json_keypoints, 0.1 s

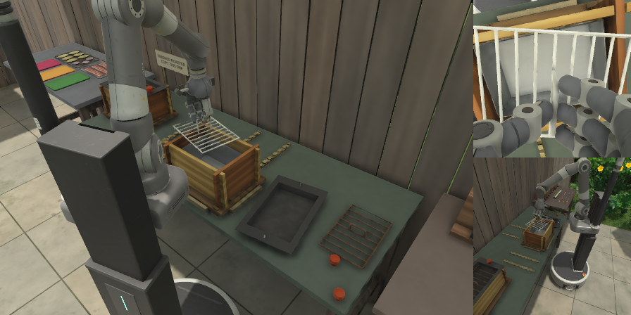R 484 33 338, 0 0 -100, 53 85 0, 0, tips 0 -10 175, 30 15 178, 0 13 176, -30 15 178. Base. Camera -545 -602 1016, 72 35 -59, 41 -91 -4
{"arm": {"points": [483.9, 32.9, 457.7, 478.7, 24.5, 337.6, 489.4, 41.4, 337.7], "thumb": [0.0, -10.0, 174.9], "index": [30.3, 14.9, 178.5], "middle": [0.0, 12.6, 175.8], "ring": [-30.3, 14.6, 177.9]}, "base": [0.0, 0.0, 0.000]}

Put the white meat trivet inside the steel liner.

{"arm": {"points": [483.7, 20.0, 447.8, 479.7, 11.0, 327.8, 488.1, 29.1, 327.8], "thumb": [0.0, 1.9, 169.6], "index": [30.3, 14.4, 178.0], "middle": [0.0, -3.3, 168.6], "ring": [-30.3, 13.9, 177.8]}}
